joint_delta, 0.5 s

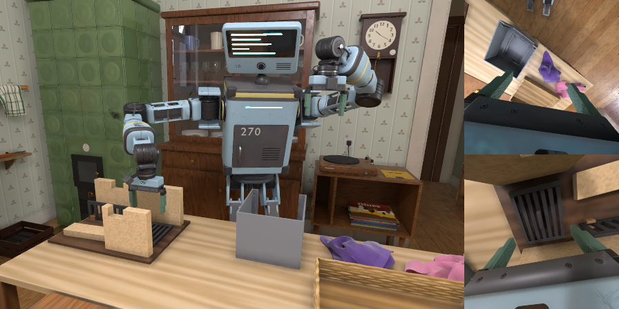R joints 95 76 -99 99 -96 71 44, 414 -480 116, -1 -1 -100, -35 -94 1, 110. L joints 121 27 -71 88 103 -116 66, 470 139 476, 0 0 -100, 0 100 0, 110. Torso joints 478. Base. Camera 1394 -277 543, -97 10 -22, 10 99 2

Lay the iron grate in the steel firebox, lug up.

R495504499501491494520500 B500500500
